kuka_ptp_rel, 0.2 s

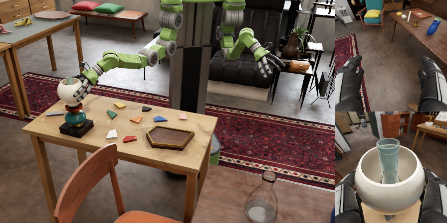R joints 48 15 58 39 145 62 -86, 541 -783 1005, 36 -80 -49, -91 -41 0, 122, tips 18 -71 146, 18 66 148, -18 60 149, -18 -65 148. L joints -4 -36 78 97 116 108 -100, 551 291 1052, 68 46 -58, 55 -83 -1, 126, tips 18 74 147, 18 -74 147, -18 -74 147, -18 74 147. Torso joints 648. Base. Camera 1970 -613 1713, -84 18 -51, 20 98 2

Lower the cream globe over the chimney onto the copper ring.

R: PTP_REL {A1 0.05, A2 -0.48, A3 -1.11, A4 0.13, A5 0.21, A6 -1.69, A7 1.06}
R: GRIP(107.1)
